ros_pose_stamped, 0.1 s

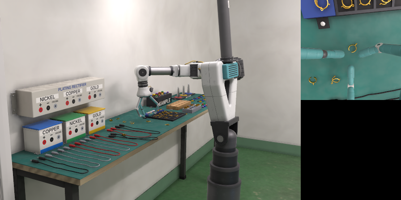R 572 -161 13, -9 -4 -100, -86 51 5, 30, tips 0 -21 168, 19 11 168, -19 11 167. Base. Camera -594 1526 542, 55 -81 -19, -83 -56 0
pose: {position: {x: 0.5716, y: -0.1608, z: 0.0134}, orientation: {x: 0.494, y: -0.868, z: -0.003, w: 0.048}}
gripper: {position: 0.0303}
thumb: {thumb_x: 0.0000, thumb_y: -0.0214, thumb_z: 0.1677}
index: {index_x: 0.0189, index_y: 0.0107, index_z: 0.1681}
middle: {middle_x: -0.0187, middle_y: 0.0105, middle_z: 0.1675}
base: {forward: 0.0000, left: 0.0000, turn_left: 0.000}

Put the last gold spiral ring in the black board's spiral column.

pose: {position: {x: 0.5994, y: -0.1043, z: 0.0131}, orientation: {x: 0.339, y: -0.940, z: -0.003, w: 0.047}}
gripper: {position: 0.0300}
thumb: {thumb_x: 0.0000, thumb_y: -0.0215, thumb_z: 0.1676}
index: {index_x: 0.0190, index_y: 0.0107, index_z: 0.1680}
middle: {middle_x: -0.0184, middle_y: 0.0103, middle_z: 0.1674}
base: {forward: 0.0000, left: -0.0001, turn_left: 0.000}
